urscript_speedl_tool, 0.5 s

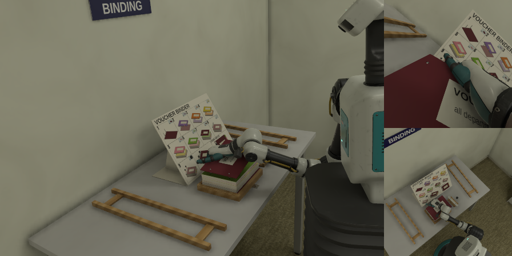R 19 652 1201, -36 92 12, -85 -38 37, 0, tips 63 97 79, 22 46 60, 5 46 58, -12 44 53, -29 44 51. Base. Camera 696, -3 36 93, 100 9 0

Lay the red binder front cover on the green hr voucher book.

speedl(in_tool([-0.004, 0.001, -0.001, 0.01, -0.09, -0.04]), a=5)
rq_move(255)
set_thumb([0.000, 0.000, 0.000])
set_index([0.000, 0.000, 0.000])
set_middle([0.000, 0.000, 0.000])
set_ring([0.000, 0.000, 0.000])
set_little([0.000, 0.000, 0.000])
set_base([0.000, 0.000, 0.000])
